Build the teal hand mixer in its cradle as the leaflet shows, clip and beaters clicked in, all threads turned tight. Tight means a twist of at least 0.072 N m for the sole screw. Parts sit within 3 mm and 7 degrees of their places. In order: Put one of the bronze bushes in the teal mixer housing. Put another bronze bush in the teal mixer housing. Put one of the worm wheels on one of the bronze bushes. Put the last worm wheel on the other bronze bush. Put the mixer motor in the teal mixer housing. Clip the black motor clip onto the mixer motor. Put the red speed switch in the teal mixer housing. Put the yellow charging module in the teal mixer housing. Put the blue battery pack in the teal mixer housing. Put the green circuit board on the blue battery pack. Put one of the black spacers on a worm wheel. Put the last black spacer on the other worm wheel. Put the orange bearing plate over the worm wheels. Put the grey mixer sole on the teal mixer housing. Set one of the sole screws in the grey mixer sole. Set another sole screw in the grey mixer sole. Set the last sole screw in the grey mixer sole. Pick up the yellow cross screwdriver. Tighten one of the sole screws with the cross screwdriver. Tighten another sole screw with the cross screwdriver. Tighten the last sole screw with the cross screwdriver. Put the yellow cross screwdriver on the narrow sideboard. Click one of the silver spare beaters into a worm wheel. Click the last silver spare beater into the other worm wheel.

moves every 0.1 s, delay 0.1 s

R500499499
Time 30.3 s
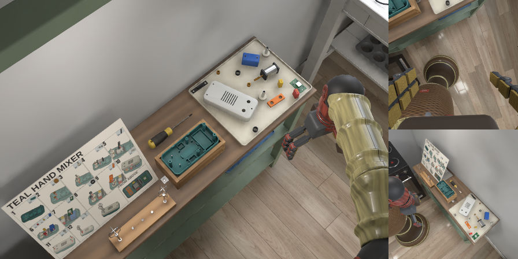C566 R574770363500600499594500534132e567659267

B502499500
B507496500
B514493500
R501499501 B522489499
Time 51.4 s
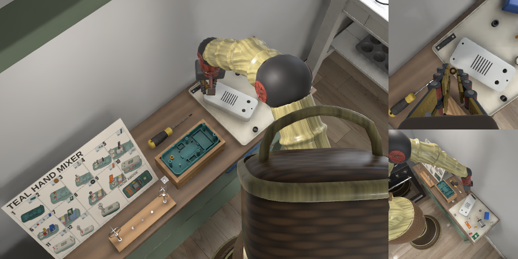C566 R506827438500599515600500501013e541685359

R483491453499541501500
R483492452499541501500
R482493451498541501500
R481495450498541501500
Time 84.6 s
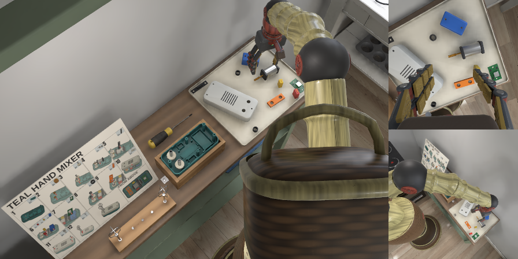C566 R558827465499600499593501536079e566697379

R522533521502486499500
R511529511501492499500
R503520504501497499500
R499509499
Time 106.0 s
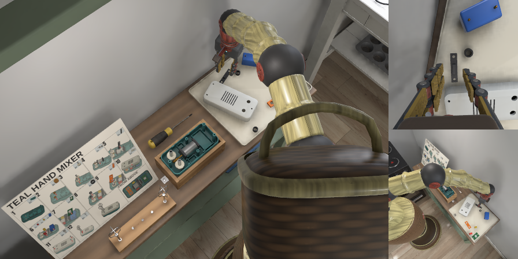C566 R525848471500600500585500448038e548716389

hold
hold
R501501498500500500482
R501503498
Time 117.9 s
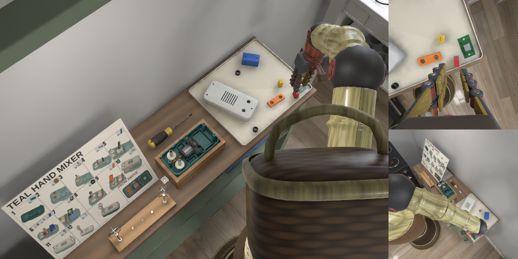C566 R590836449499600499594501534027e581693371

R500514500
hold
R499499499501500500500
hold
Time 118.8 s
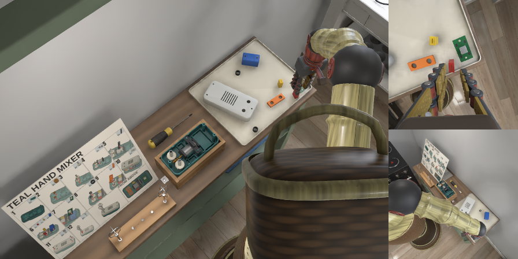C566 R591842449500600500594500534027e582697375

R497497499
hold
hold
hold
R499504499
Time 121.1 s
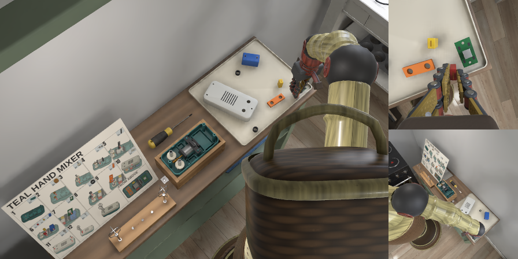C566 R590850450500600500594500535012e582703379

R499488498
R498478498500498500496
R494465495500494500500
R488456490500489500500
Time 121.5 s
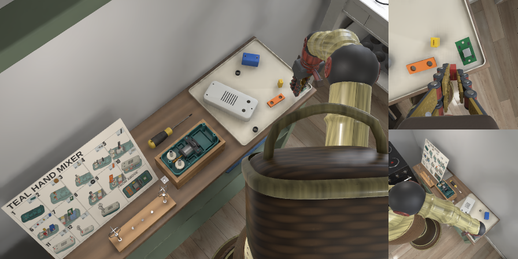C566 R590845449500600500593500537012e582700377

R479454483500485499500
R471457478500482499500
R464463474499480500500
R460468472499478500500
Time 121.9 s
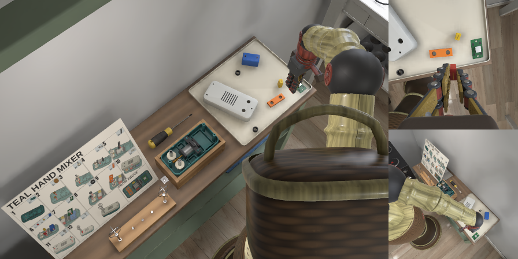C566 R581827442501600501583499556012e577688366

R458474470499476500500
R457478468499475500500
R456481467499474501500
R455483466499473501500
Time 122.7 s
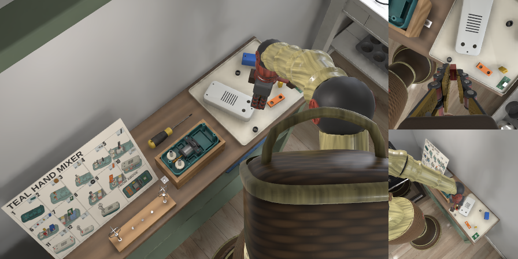C566 R546812416501600501523499597012e563672341

R455495466499472501500
R455496466499472501500
R454498466499473501500
R454500466499474500500
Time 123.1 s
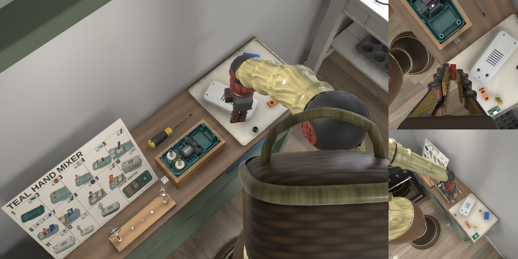C566 R527810402501600501483499599012e558669332

R455503466499476501500
R455505467499477501500
R455509467499479501500
R457513468499481501500
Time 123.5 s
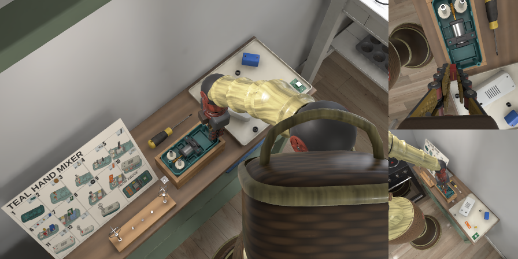C566 R508812388501600501451500587012e553669327

R463519472499485501500
R472524478499488502500
R485524487499493502500
R495519495
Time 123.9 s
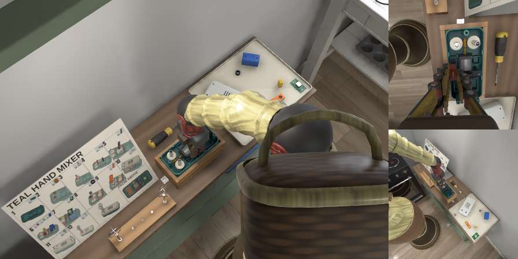C566 R495821378501600500435501576012e544672327

R500510499
hold
R501499499501500500500
hold
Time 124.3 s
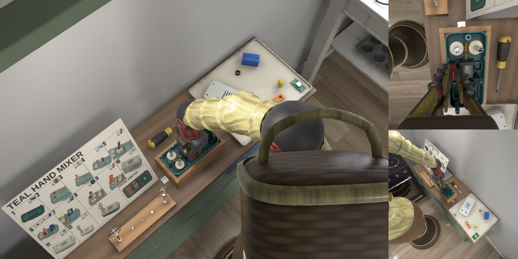C566 R494825377500600500434500575012e541674330

hold
hold
hold
R503498500
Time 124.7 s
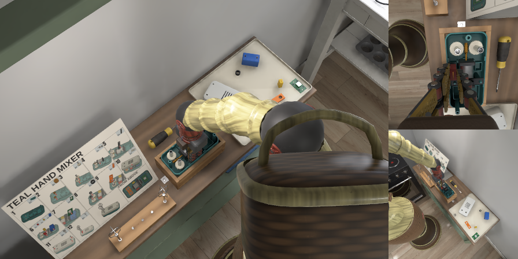C566 R494825377500600500434500575012e541674330

R504498500
hold
hold
R501499500
hold
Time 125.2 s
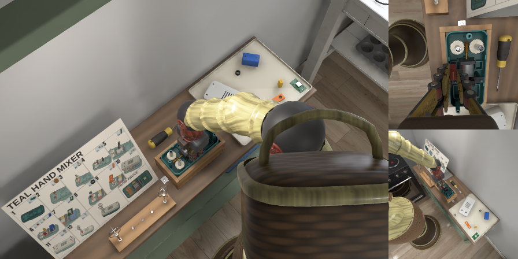C566 R495825378500600500434500575012e542674329

hold
R502501500
R503503500
R502504500
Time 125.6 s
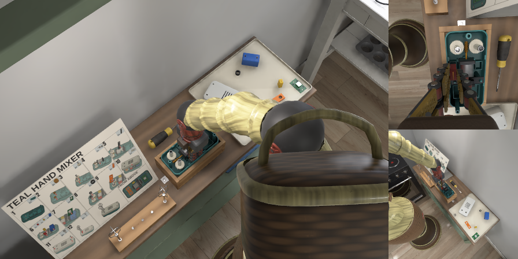C566 R495826378500600500434500575012e541675330

R501503500
R501503499
R502503499
R502504499
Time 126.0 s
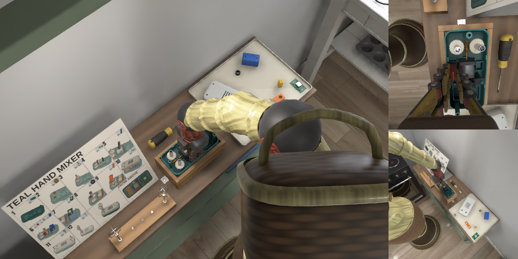C566 R495828378500600500434500575012e540676331

R502504499
R501498499
hold
hold
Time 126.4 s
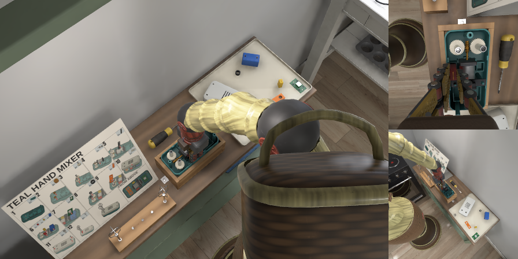C566 R495829378500600500434500575012e540676331

hold
hold
hold
hold
hold
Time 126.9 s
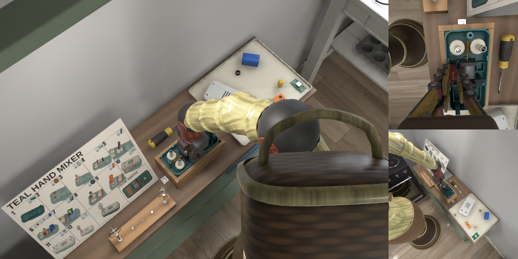C566 R495829378500600500434500575012e540676331

R501499499500499500500
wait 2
R502499500
R502500500
R501502500
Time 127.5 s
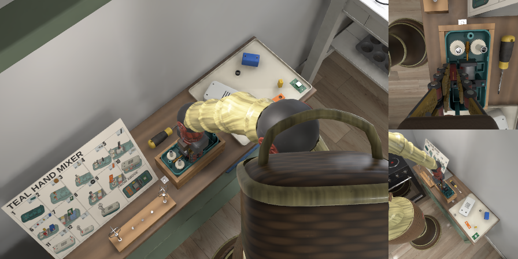C566 R495829378500600500433500575012e540676332

R501504499
R502505499
R502504500
R502502499
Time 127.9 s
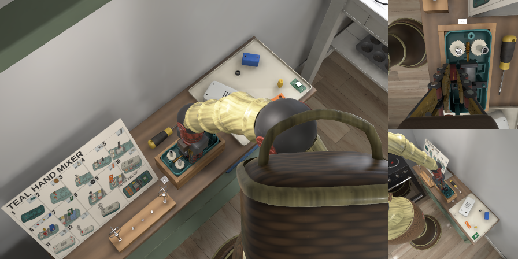C566 R495831378500600500433500575012e539677332

hold
hold
hold
R501499500500500500510
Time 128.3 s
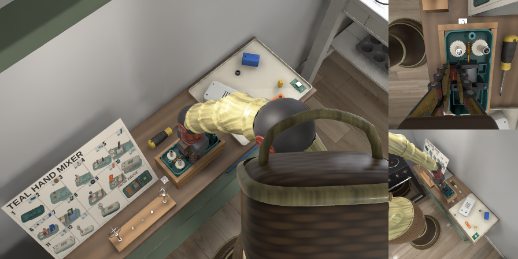C566 R495832378500600500433500575012e539677333

R501499500500500500503
hold
R501493499
R502484499
R502476500
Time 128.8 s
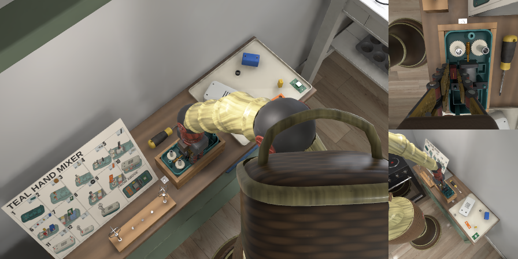C566 R495831378500600500433500575015e539677333

R504472501
R510475508500503500500
R520481519500508500500
R530488528499514500500
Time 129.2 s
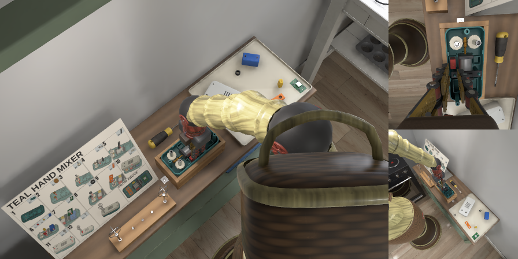C566 R497820380500600501436500576015e544673328

R537491535500518500500
R540494538500522500500
R541496538500525500500
R541497537500528499500
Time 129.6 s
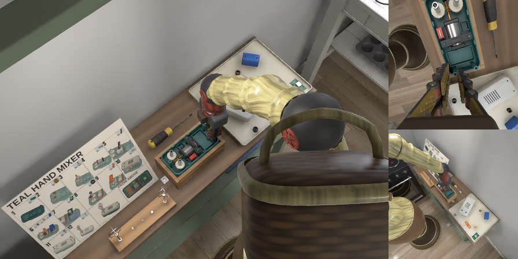C566 R511818395499600499459500591015e550672332

R541499537501530499500
R541500538501531499500
R542501539501532499500
R542501539501533499500
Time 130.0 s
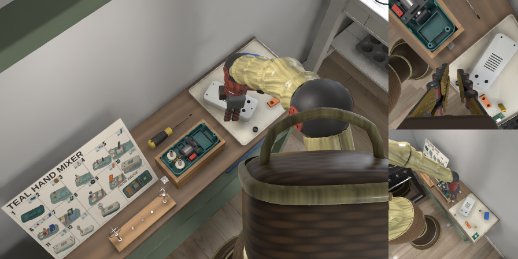C566 R527818411499600499500501600015e555674340

R541503538500533499500
R541505538500534499500
R541506538501534499500
R541507538501533499500
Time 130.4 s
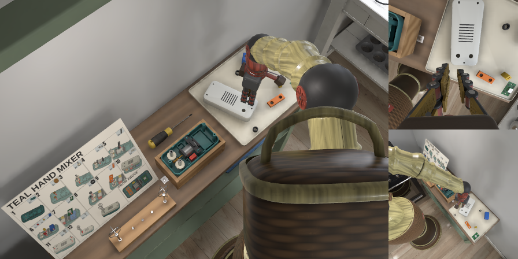C566 R543820427500600499546501589015e560678351

R540507538501532500500
R539510537501530500500
R539512536501529499500
R538516536501527499500
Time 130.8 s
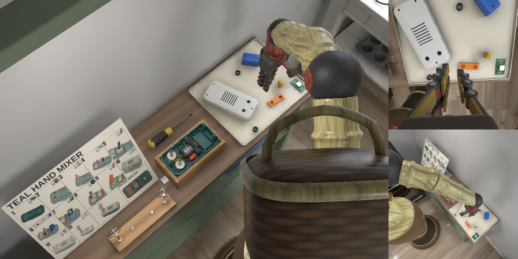C566 R559824443499600499580501561015e566684363

R537519535501524499500
R533525530501521499500
R527530525501518499500
R517529516501512500500
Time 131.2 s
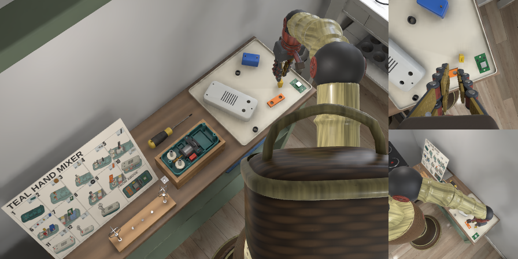C566 R573833458500600499595501531015e573695375

R507523507502506500500
R501513501
R498504498
hold
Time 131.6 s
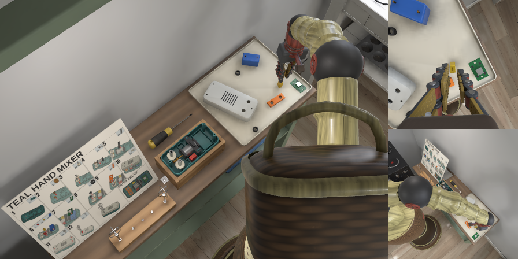C566 R577841461499600500597501523015e575702381

R499499499
hold
hold
hold
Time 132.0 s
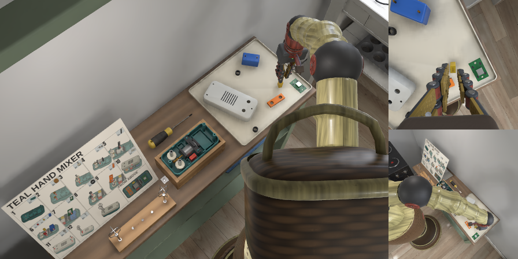C566 R577842461500600500597500523015e575702381

R498498498
hold
R498498498
hold
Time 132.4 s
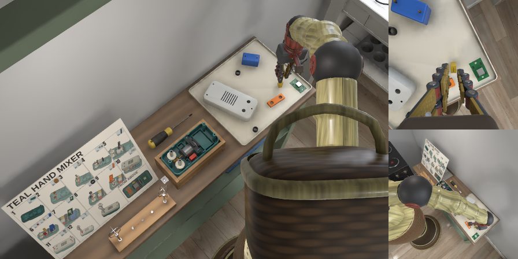C566 R576842461500600500597500523015e575702381

hold
R500502498500500500510
R500506498
R500509498
R500510499
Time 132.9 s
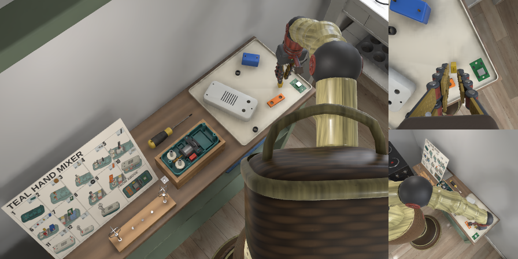C566 R576843461500600500597500523015e575703382

R499510498
R499508498
R499506498
R499506498
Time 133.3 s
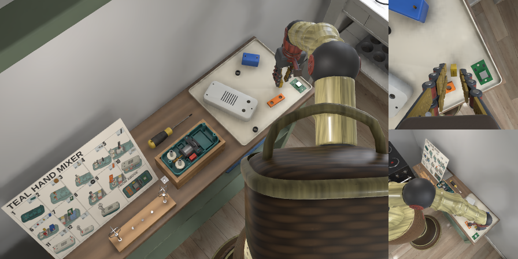C566 R576848461500600500597500523025e575706384

hold
R499500499
hold
hold
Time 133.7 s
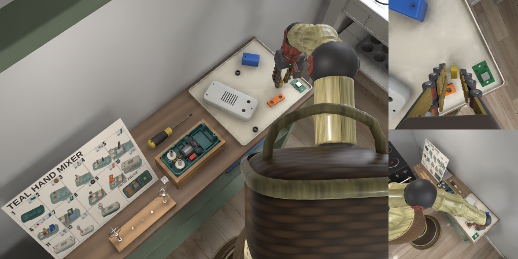C566 R576850461500600500597500523025e575707384

hold
hold
R500498499500500500484
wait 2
R500498498
hold
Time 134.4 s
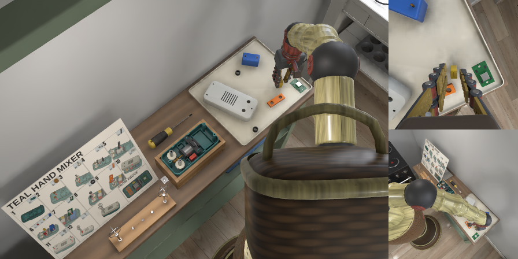C566 R576850461500600500597500523025e575707384

hold
hold
R499497499
R499490499
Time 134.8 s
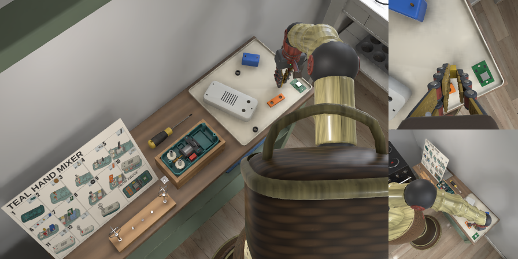C566 R576850460500600500597500523012e575707384

R499480498500501499496
R495466495500503499496
R488456490500506500504
R479454484500508500500
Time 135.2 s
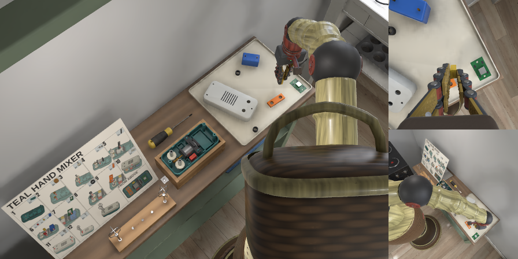C566 R576843460500600500598500522012e574702381

R472458478499510500500
R466464474499511501500
R463469473499512501500
R460474470499514501500
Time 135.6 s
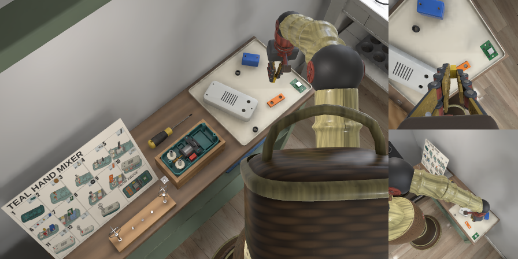C566 R564825451500600501600500506012e569690370

R458478468499515501500
R457481467499515501500
R457484467499515501500
R457486467499516501500
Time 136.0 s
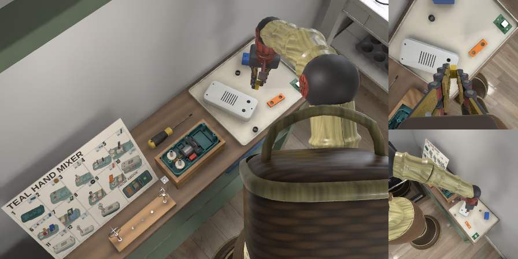C566 R547816438500600501599500486012e562681358

R456489467499516501500
R456490467499516501500
R456492467499516501500
R456494466499516501500
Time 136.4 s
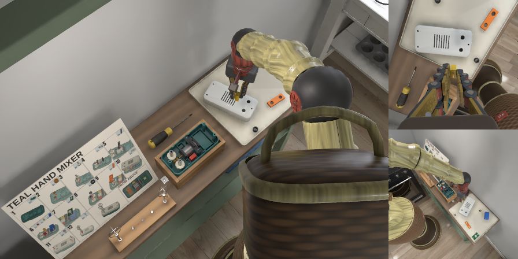C566 R529812424501600500593499464012e556676348

R456496466499516501500
R456498466500515501500
R456500467500514501500
R457503467499514501500
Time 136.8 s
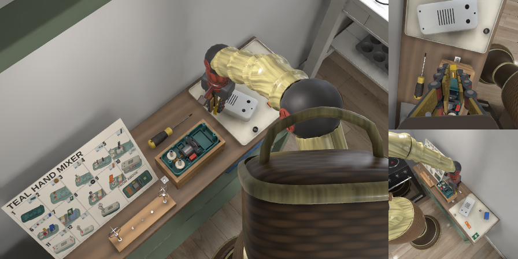C566 R511811410501600501583499444012e550673340

R457505467499513502500
R457508467499512502500
R459512467499510501500
R465519472499508501500
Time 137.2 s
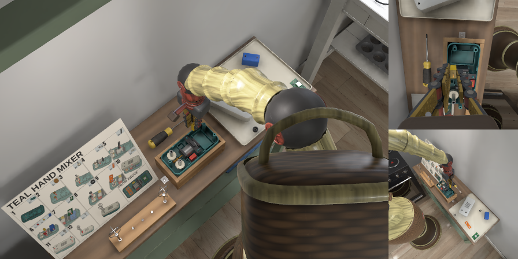C566 R495813399501600500573500432012e543674336

R473524479500506501500
R486523489500504502500
R496518496
R502510499
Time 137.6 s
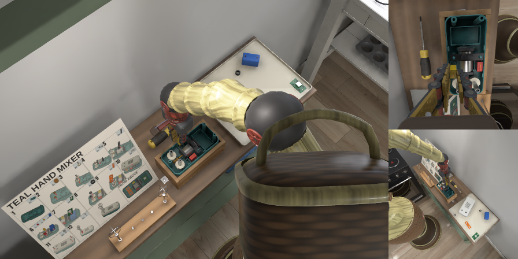C566 R484823389501600500566500425012e535678336

hold
R501499499500500500500
hold
hold
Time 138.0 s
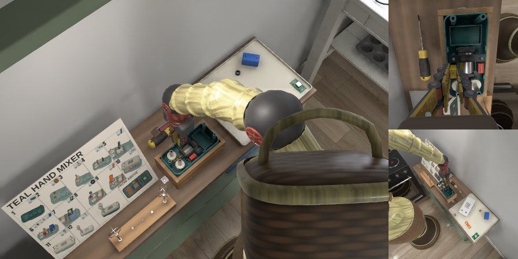C566 R484825389500600500566500425012e535679337

R500500500
R500502500
R501503499
R501504499
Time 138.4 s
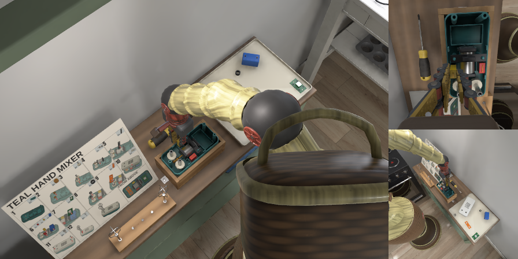C566 R484826390500600500566500425012e534679338

R501504499
R501503499
R502503499
R502503499
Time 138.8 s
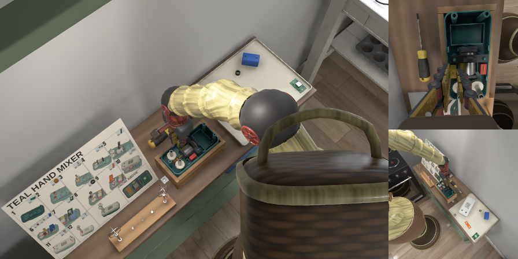C566 R483828390500600500566500425012e533680339

R501498499
R501497499
hold
hold
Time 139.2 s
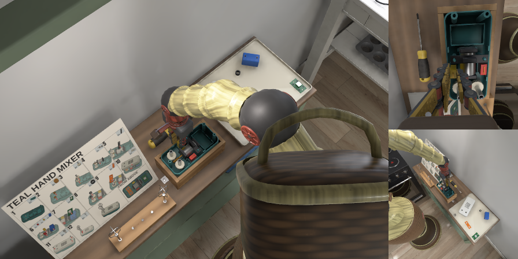C566 R483828389500600500566500425012e533681339

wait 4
R501499500
hold
R501499500
hold
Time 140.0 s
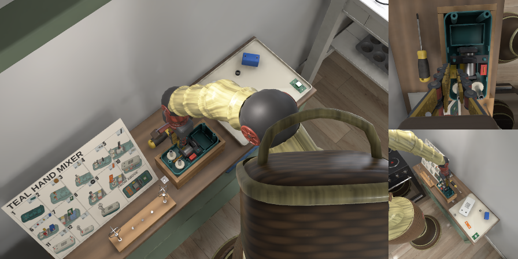C566 R484829390500600500566500425012e533681339

R501500499
R501501499
R501503499
R501504499
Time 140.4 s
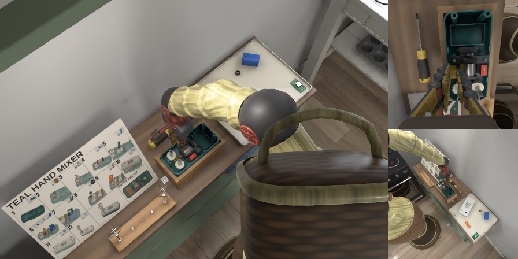C566 R483829390500600500566500425012e532681339

R501504499
R501502500
hold
hold
